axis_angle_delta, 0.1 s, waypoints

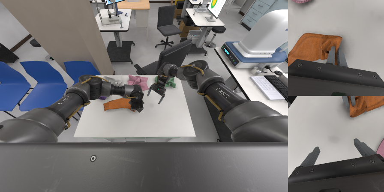R 535 -84 855, -38 33 -86, 64 77 1, 108. L 473 68 826, 35 11 -93, -60 -74 -31, 8. Base. Camera 120 -1 1554, 53 0 -85, 0 -100 0

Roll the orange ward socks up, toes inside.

right position: 0.0 0.1 0.1; rotation: 0.02 -1.00 0.04 0.8
left position: 0.4 0.6 1.8; rotation: -0.80 0.60 0.04 13.8
base: 0.1 0.0 -0.1
